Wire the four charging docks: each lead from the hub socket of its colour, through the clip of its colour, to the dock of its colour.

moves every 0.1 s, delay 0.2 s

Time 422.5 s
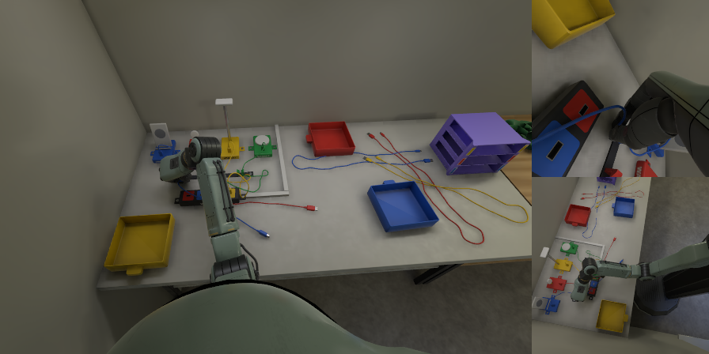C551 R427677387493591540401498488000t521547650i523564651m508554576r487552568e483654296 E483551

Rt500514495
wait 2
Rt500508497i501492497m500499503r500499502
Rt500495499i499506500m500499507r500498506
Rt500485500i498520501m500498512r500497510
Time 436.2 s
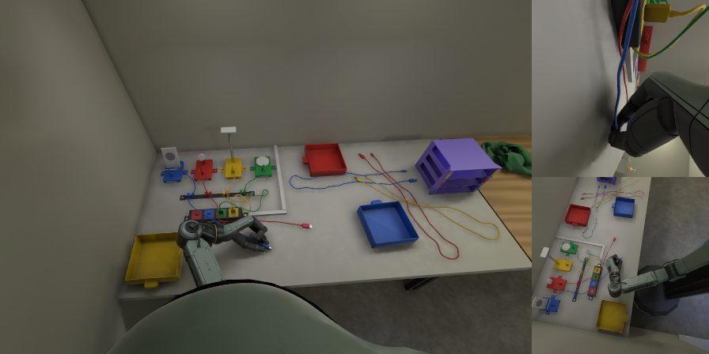C551 R499711342575556464546495589000t519542649i522568651m507552590r487548580e489667261 E483551

Rt501505498i501496498r500500496
Rt501506499i501495499m500500496
Rm500500496r500500497
Rr500501497
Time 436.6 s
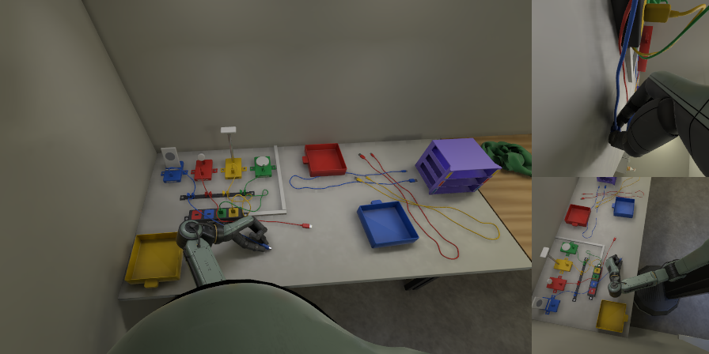C551 R499711342575556464546495589000t519541648i522566650m508551586r487548576e489667261 E483551

Rt501506498i501494498m500500497r500501497
Rt501507498i501492497m500501497r500501497
R500500500t501509498i501491497m500500497r500501497
R500496500t501506499i501494498m500501497
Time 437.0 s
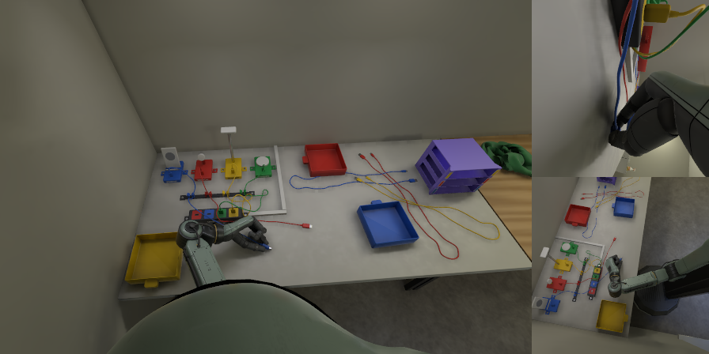C551 R499711342575556464546495589000t519542649i522566651m508552582r487549573e489667261 E483551

R499490500500499501500t501505499i501495499
R495483500501493505500m500501500
R490477499502488509500r500500501
R486479498502483510500i501494498
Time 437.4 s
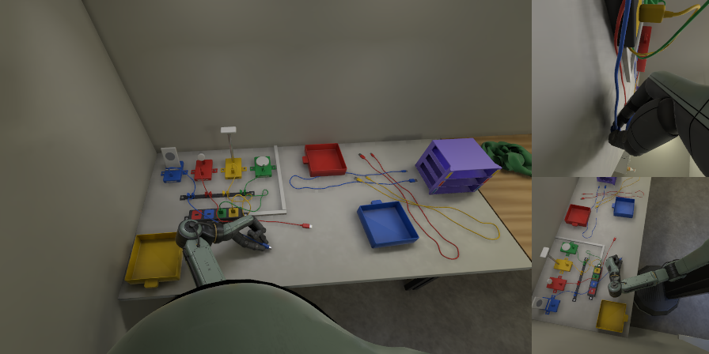C551 R498708342575557466544496590000t519542649i522567651m508553579r487550570e490668258 E483551

R484486499501480509500t501507498i501493497
R483491499500479508500t501508498i501492497m500500499r500501499
R482492499499478508500t501509497i501491497m500500498r500501498
R483493499499478507500t501510497i501490497m500501497r500501497
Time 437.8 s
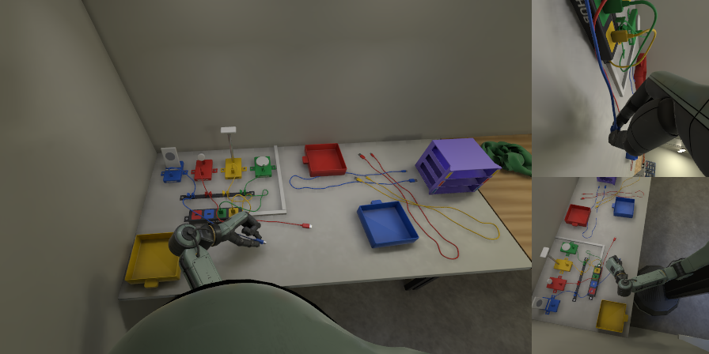C551 R491700343572568487518499598000t519542649i522566651m508553580r487550571e497669248 E483551

R483493499499478507500i502489497
R483493499499478508500i502489496
R484494499499478508500m500500499
R484495499499478508500r500500499
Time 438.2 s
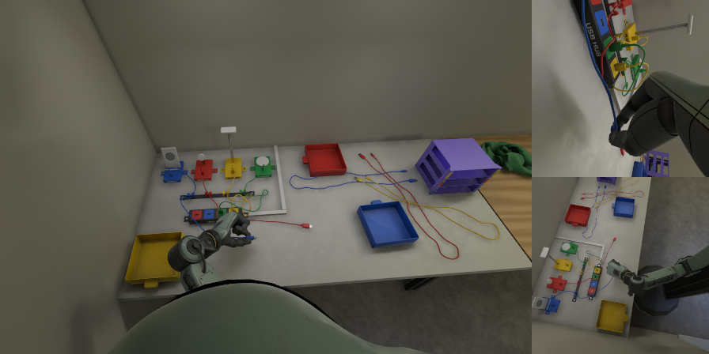C551 R483697343564576510484501599000t519542649i522566651m508554577r487551568e503669238 E483551

R484495500498478508500
R484497502497478506500
R484499503497478505500
R484501503496477505500
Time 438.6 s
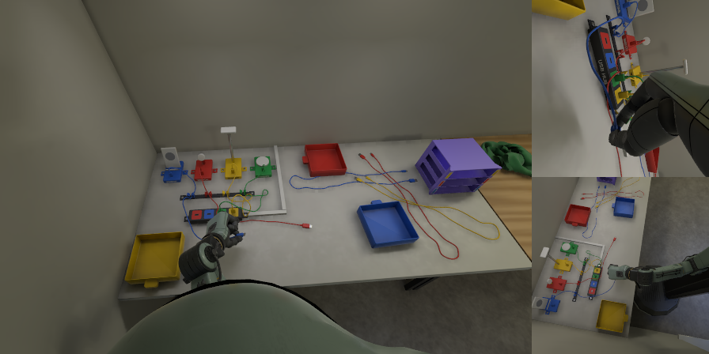C551 R475695343549583527452500587000t519542649i522566650m508554576r487551567e506668231 E483551

R484501503496477504500
R485500504496478504500
R485501504495478504500
R484501504495477504500
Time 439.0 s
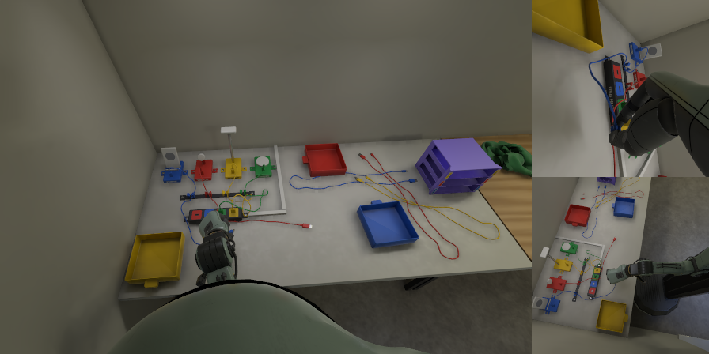C551 R467695345532587537424500565000t519542649i522566650m508554576r487551567e503668232 E483551

R484502505496477504500
R486502506496477503500
R487504506495477502500
R488505507495477502500
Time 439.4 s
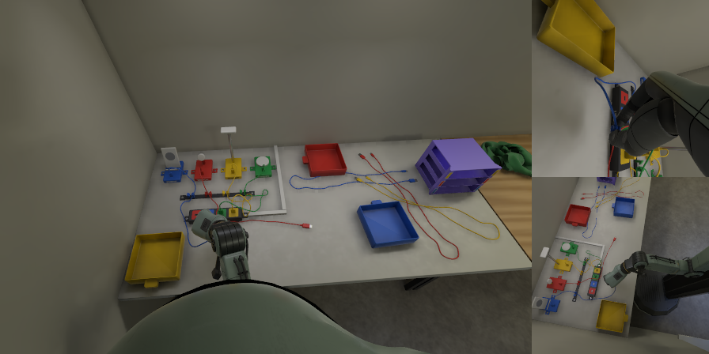C551 R459695347514591540406499535000t519542649i522566650m508554576r487551567e500669240 E483551

R489506507496478501500
R491505506496482500500
R493503505497487500500
R496501502498493501500t502510497
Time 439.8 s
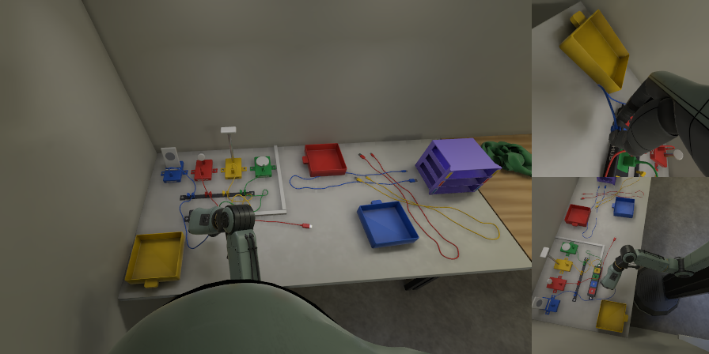C551 R453697349499593537400499501000t519542649i522566650m508554576r487551567e497669253 E483551

hold
R500500500500500500500t502507498i501493498
Rt502504499i501495499m500500501r500500501
Rt502505499m500499502r500499502
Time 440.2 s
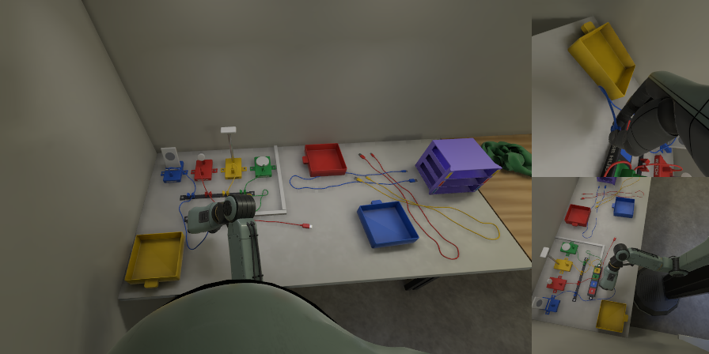C551 R451698350495594534400498492000t519542648i522566650m508554576r487551567e497668257 E483551

R499504502499501500500m500499503r500499503
R497508505499502500500
R495511508499503500500
R495513509499504500500i500494498
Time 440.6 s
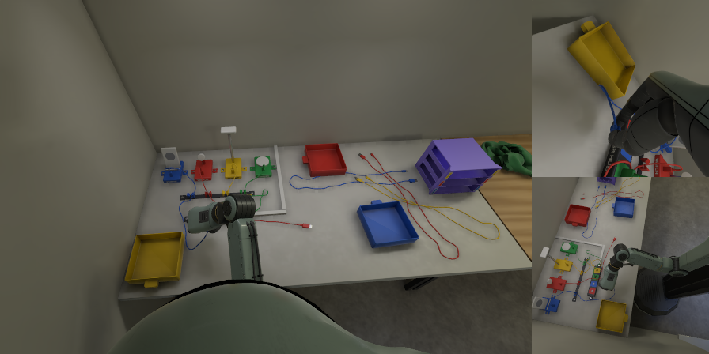C551 R451699351496594534400498493000t520542649i522567651m508553579r487550570e497668258 E483551

R497510510t501506498
R498505510500501500500
R499501510
R499499509
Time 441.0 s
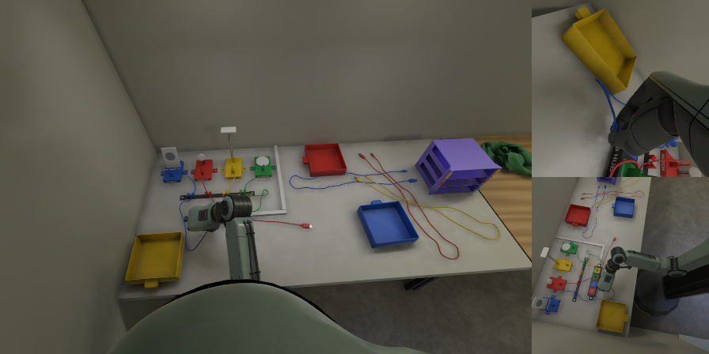C551 R449704355498594533400498497000t520542649i522567651m508553579r487550570e496668260 E483551

R500499508
R500498508t500506499
R500498506
R500499504
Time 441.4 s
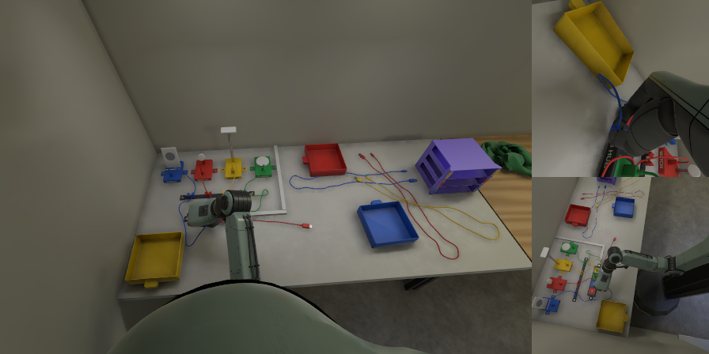C551 R449704359498594533400498498000t521542648i522567651m508553579r487550570e495667264 E483551

hold
hold
hold
hold
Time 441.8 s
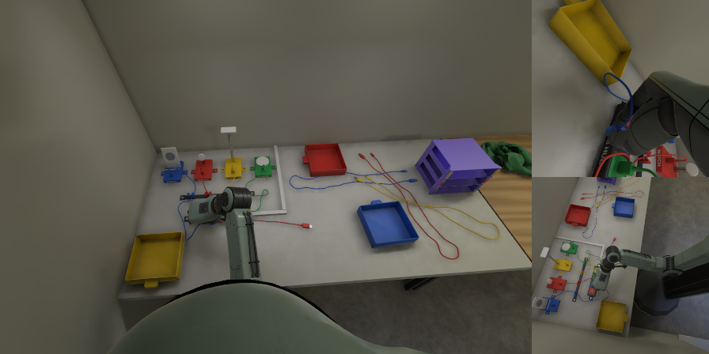C551 R449703361498594533400498498000t520542649i522567651m508553579r487550570e495667265 E483551

hold
hold
hold
hold
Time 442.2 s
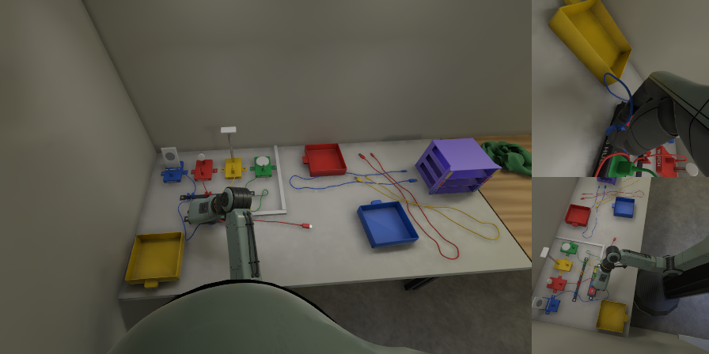C551 R449703360498594533400498498000t520542649i522567651m508553579r487550570e495667265 E483551

hold
hold
hold
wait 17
Rt499506498
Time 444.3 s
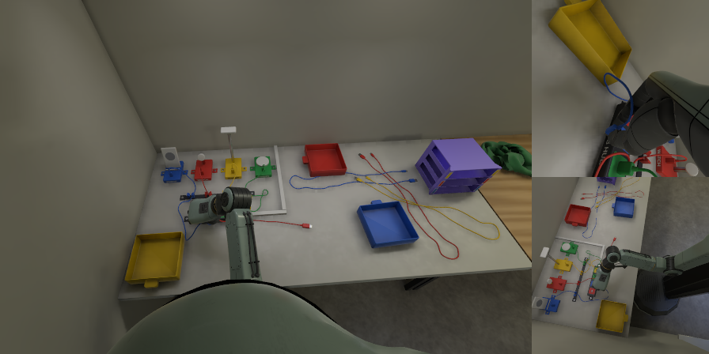C551 R449703360498594533400498498000t520542649i522567651m508553579r487550570e495667265 E483551

R499498500
R499494499499502500500
R499490499498507500500
R497487500497513500500
R496485502497518500500
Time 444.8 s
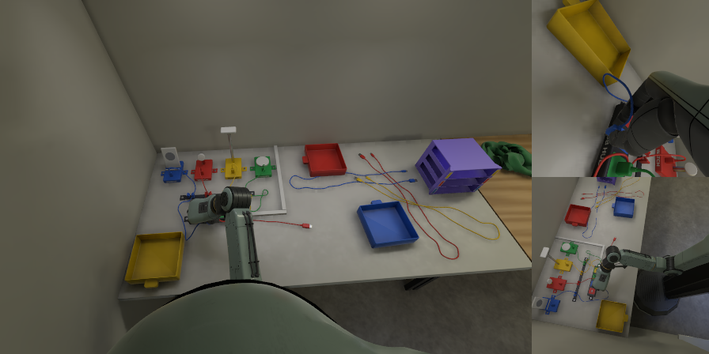C551 R449702360499595532400498501000t519542649i522567651m508553579r487550570e495667265 E483551

R496485504497522501500
R496488505497523501500t501507498i501493498
R497493506497523501500t502508497i501492497m500500499r500500499
R497496508498524502500t502509497i502491497m500500498r500501498
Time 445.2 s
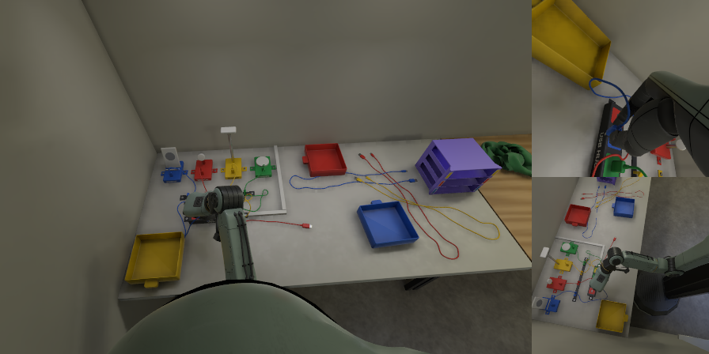C551 R447695361506596526405498530000t518542649i522567651m508553579r487550570e494667263 E483551

R497498509498524502500t502510497i502490497
R497498509498524501500t502512497i502489497m500501498
R497498510499524501500i502489496r500500499
R497499510499523502500
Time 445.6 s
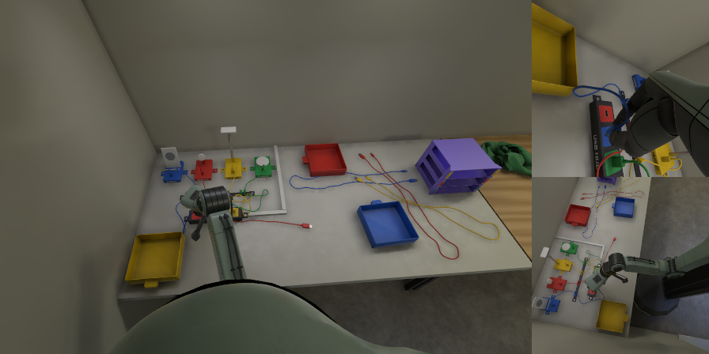C551 R446694365513598518422498563000t519542648i522566651m508553577r487551568e492667263 E483551

R498500510499523502500m500500499
R500501510500524503500i501489496
R501502510501524503500
R501503510502523503500
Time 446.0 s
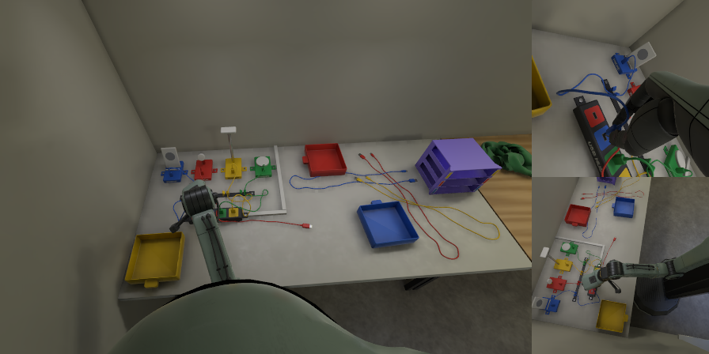C551 R445693369515598511450498587000t519543648i523566651m508554576r487551568e489667265 E483551

R502503510502523503500
R502503509502522503500
R501502508501518502500
R501501505501512502500
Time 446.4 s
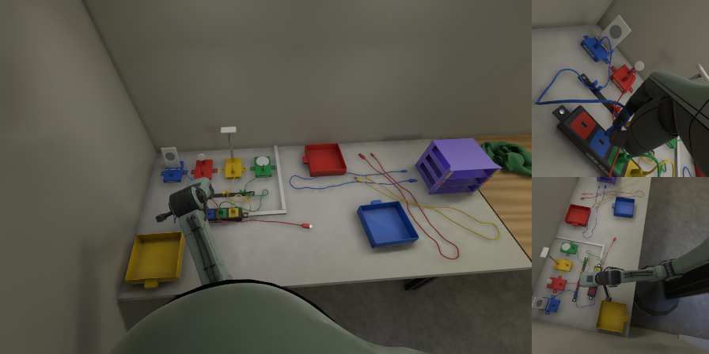C551 R446695373513599508484494599000t519543648i522566651m508554576r487551568e486666268 E483551

hold
R500501500500501500500t503508497i501492497r500501499
Rt502505499i500495499r499500500
Rm500500502r500500502
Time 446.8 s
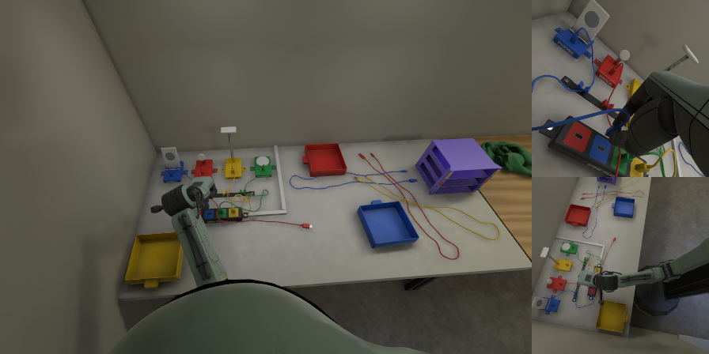C551 R447695375512599507499493600000t519543648i522566651m508554576r487551568e485665269 E483551

R500500499501500500500m500499503r500499503
R501500495505500500500
R502501490509501500500
R502502485513501500500m500500501
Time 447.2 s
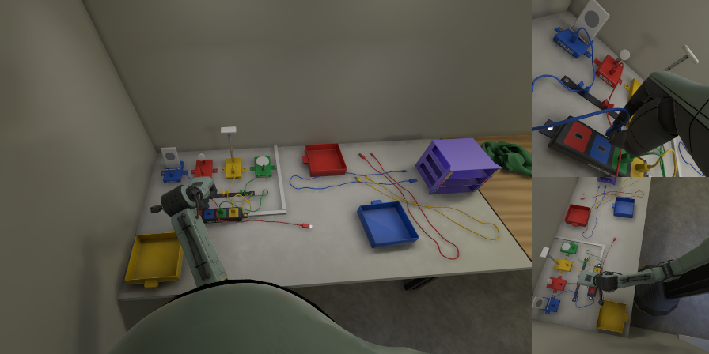C551 R447695375512599509500491600000t520542649i522567651m508553578r486551570e486666267 E483551

R502503484515501500500
R502504486514500500500t501507498i501493498
R501505491510500500500t501508497i501492497m500500499
R500505496t501507498i501493498r500500499
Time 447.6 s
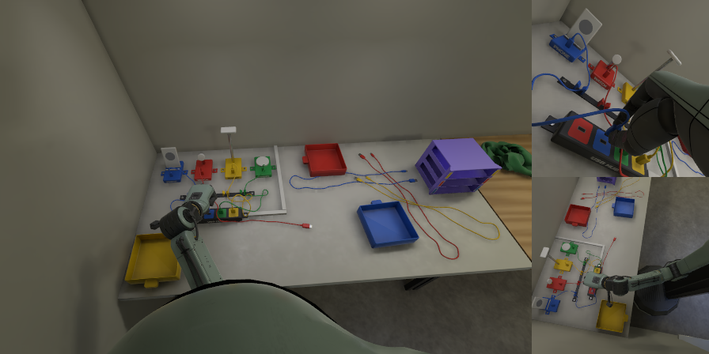C551 R447696370512595528501472596000t520542649i522567651m508553579r486551570e493669254 E483551

R500505499501500500500t502506498i501495498
R500504500r500500501
Rm500500501
Rt501506498
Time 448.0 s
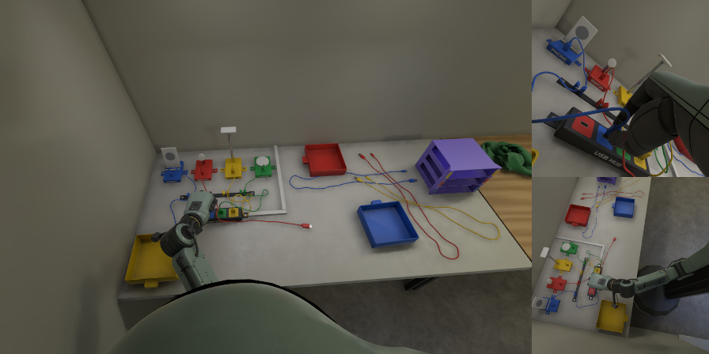C551 R448698368512593534501466594000t520542648i522567651m508553578r486551569e494669251 E483551

hold
hold
hold
hold
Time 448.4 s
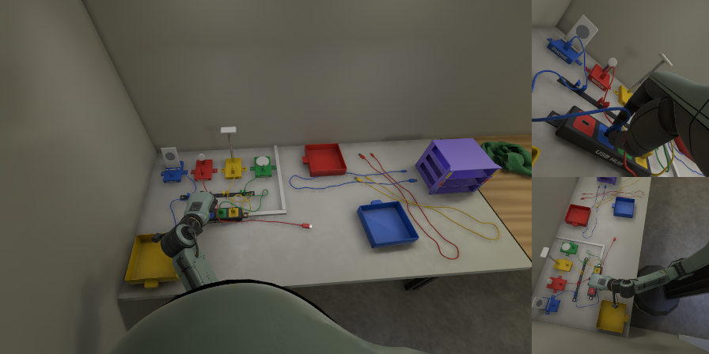C551 R448698368512593534501466594000t520542648i522567651m508553579r486551571e494669251 E483551

R500501499
hold
R499501499
R499501498
R499501498
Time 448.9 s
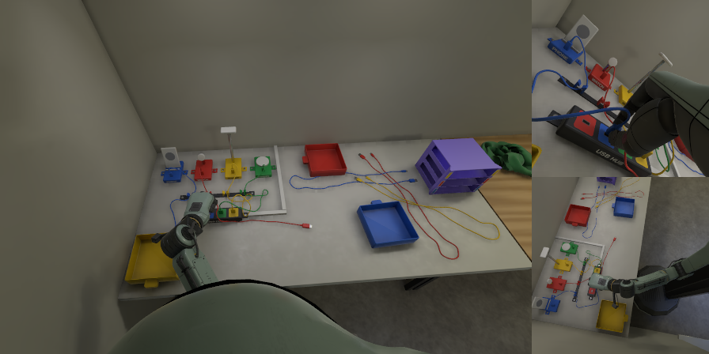C551 R447699368512593534501466594000t520542648i522567651m508553579r486551571e494669251 E483551

R499501499
hold
R500501500499501501500
R501501502496501503500
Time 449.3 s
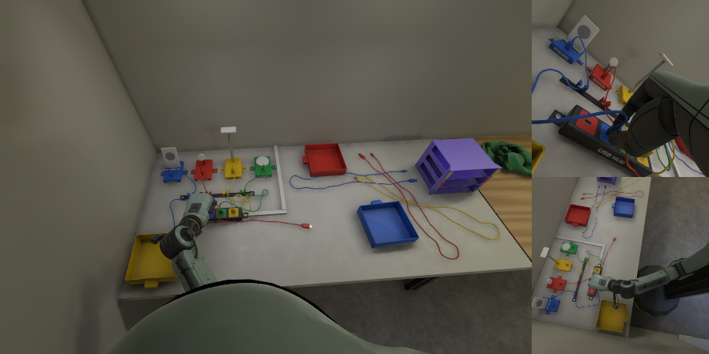C551 R447699367512593534501466594000t520542648i522567651m508553579r486551571e494669250 E483551

R502500504492501504500
R503501505490497504500
R503501506490493504500
R503500505491495504500i501494498
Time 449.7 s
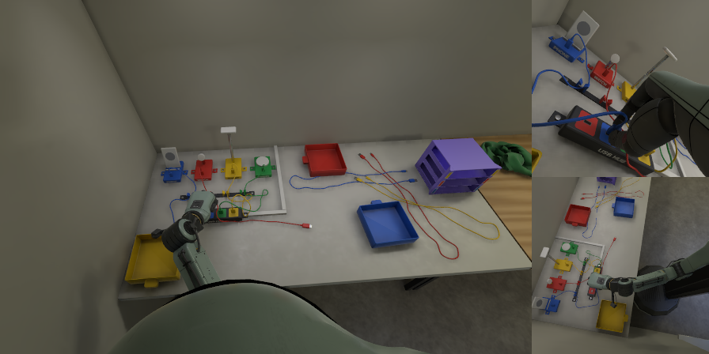C551 R448699368507597524502476597000t520542648i522567651m508553579r486551571e493669254 E483551

R502500505491500504500t500506499
Rt500505499
R500501502498502501500
R501501500
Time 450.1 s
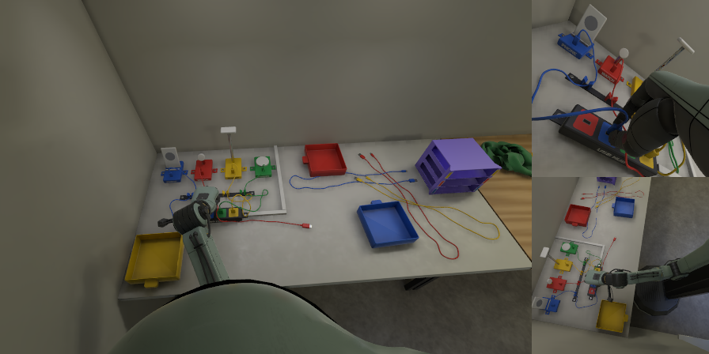C551 R448699370501599513500487599000t519542648i522567650m508553579r486551571e491668259 E483551

Rt502507498i501494498
Rt501506499i500495499
hold
hold
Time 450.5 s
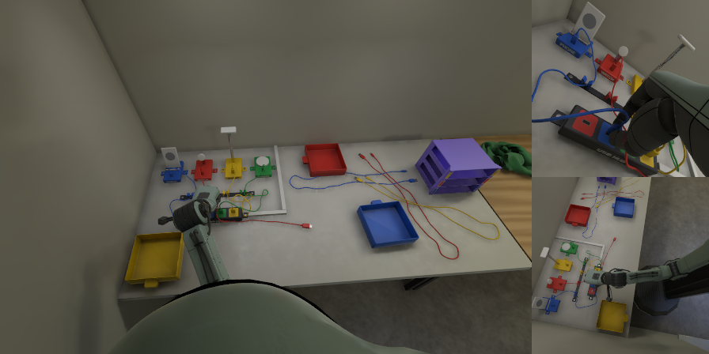C551 R448699370501599512501488599000t520542648i522567651m508553579r486551571e491668259 E483551

Rt501506498i501493498
Rt502509497i502490496r500500499
R499502500t502513496i503486495m500500499r500500498
R499502501500501500500t502516495i503485494m500501498
R500502501500503500500t502517494i502483494m500501497r500501498
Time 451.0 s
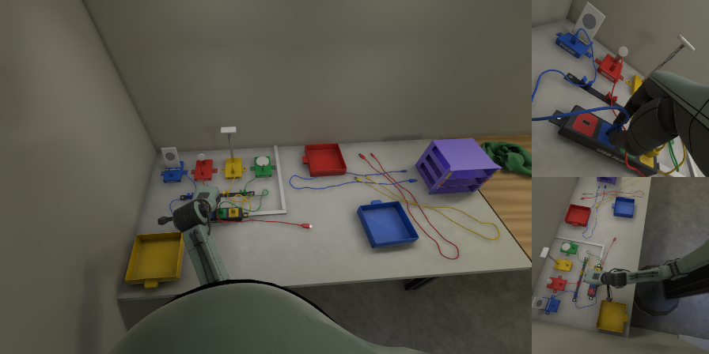C551 R448699370501599512501488599000t520542648i522566650m508553579r486551570e491668259 E483551

R500502501500502500500t502518494i502482493
R501502501500497500500
R501503500500496500500t503517494r500500499
R501503499500502500500
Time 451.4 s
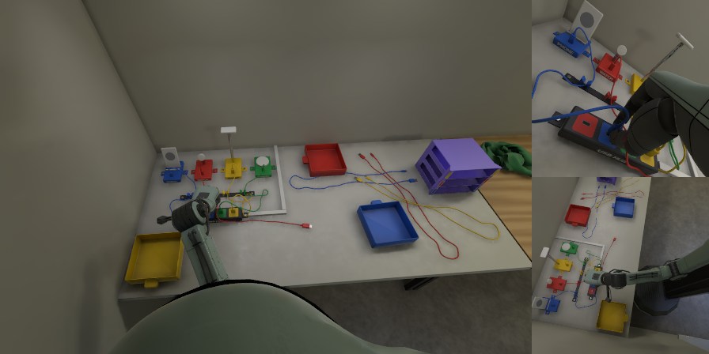C551 R448700370501599512503488599000t519543648i522566651m508554576r486552568e491668259 E483551

R500503499500505499500
R499503500500500499500
R499503500500496500500
R500503501500500500500
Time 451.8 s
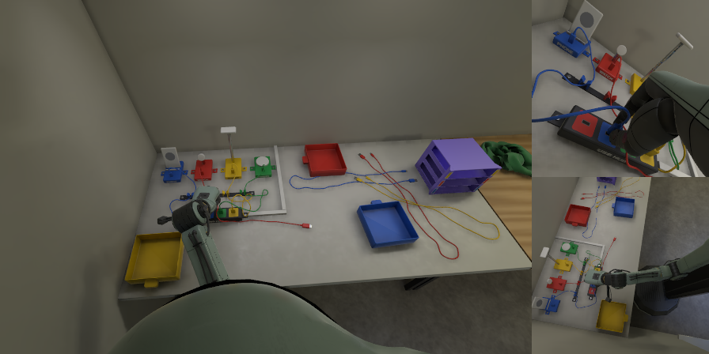C551 R448700370502599513504487599000t519544648i522566651m508554576r486552567e491668259 E483551

hold
R501504501499498500500
R502504501499496500500
R501504499500500500500
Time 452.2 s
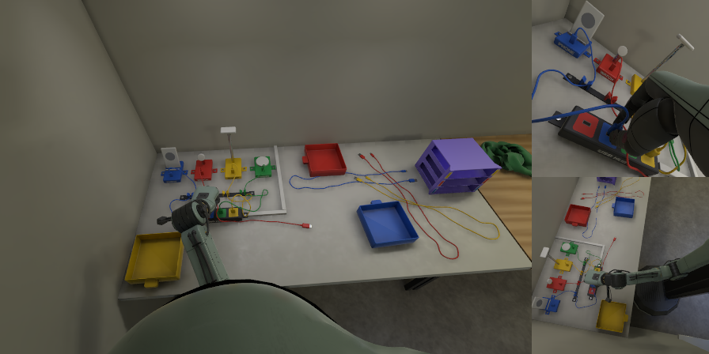C551 R448700370501599513502487599000t519544648i522566651m508554576r486552567e491668260 E483551

R501504499500503500500
R500505499
R500505499500499500500
hold
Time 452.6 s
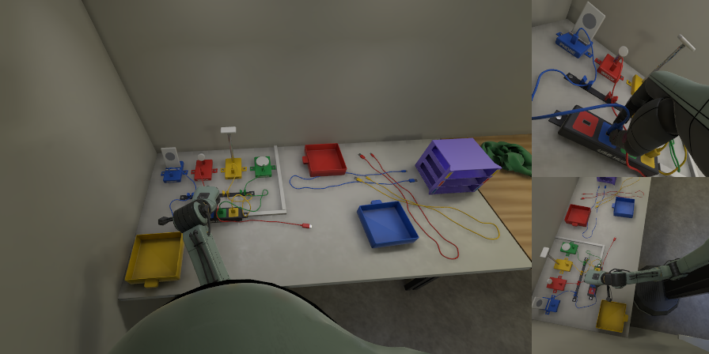C551 R448700370501599513502487599000t519544648i522566651m508554576r486552567e491668259 E483551

R500504500
hold
hold
R501505500499502499500
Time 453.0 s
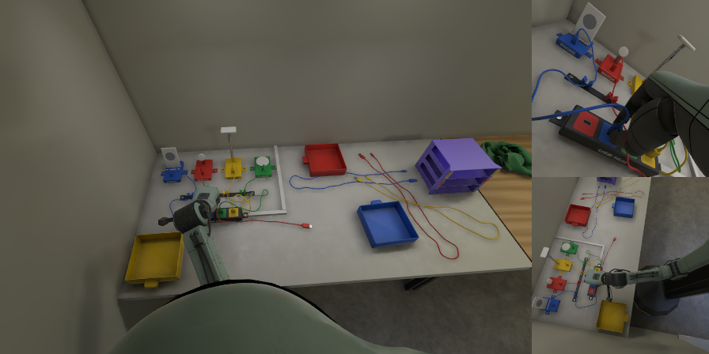C551 R448700370501599513501487599000t519544648i522566651m508554576r486552567e491668259 E483551

R501505500499504499500t505524491i505474489
R501505500500505500500t504525490i505473488
R502505500500505500500t504526490
R502505500499505500500i505473488
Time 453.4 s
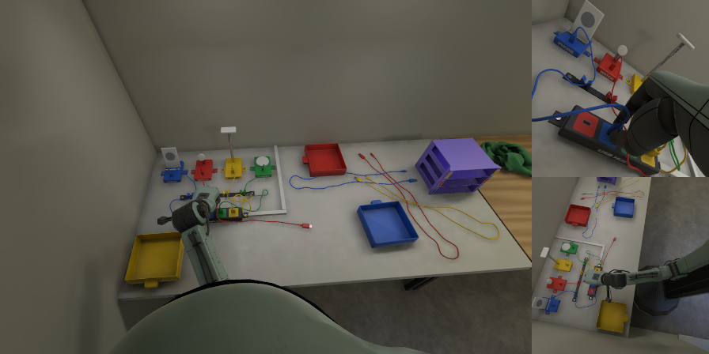C551 R448700370502599513505487599000t519544648i522566651m508554576r486552567e491668260 E483551

R502506499499504500500
R502506499500500499500
R501506499500496499500
R500506499499498500500
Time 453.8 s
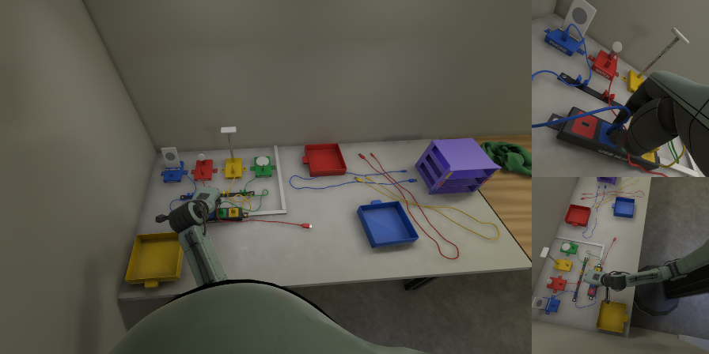C551 R449700370502599513510487599000t519544648i522566651m508554576r486552567e490668260 E483551

R500507500499502500500
R500507501499500499500
R501507500499496499500
R502507500499499500500
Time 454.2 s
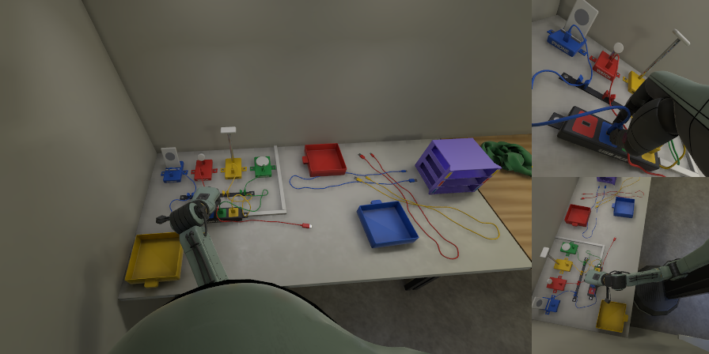C551 R448700370502599513509487599000t519544648i522566651m508554576r486552567e490668260 E483551

R502507499500503500500t506525490m500500499
hold
R501508499499498499500
hold
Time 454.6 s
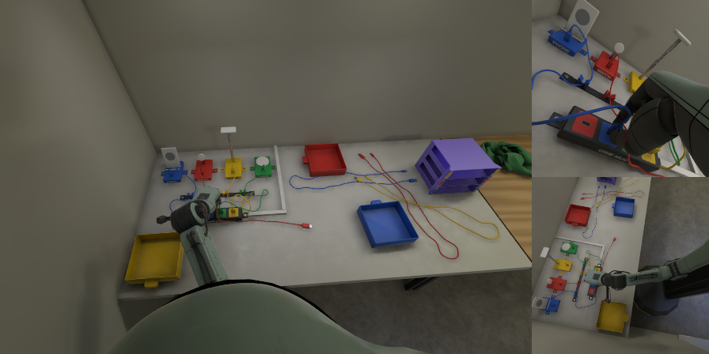C551 R448701370502599513508487599000t519544648i522566651m508554576r486552567e490668259 E483551

hold
hold
R500508500499498500500t506532486i507465482
R500509500499496500500t506533485i507464481
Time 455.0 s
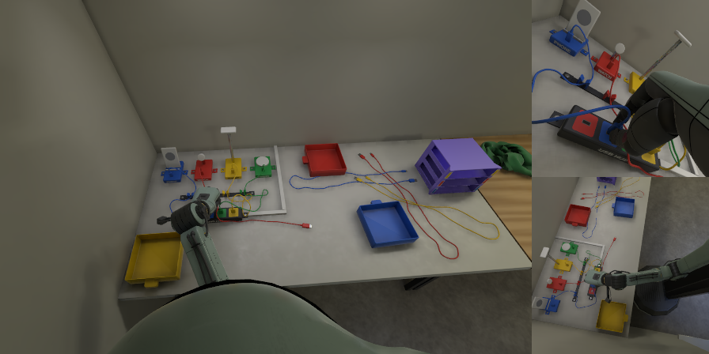C551 R448701370502599513506487599000t520545648i522566651m508554575r486552567e491668259 E483551

R501509500499495499500t506534484
R502509500499495499500t507534484
R502509499499498500500
R502509499499502500500
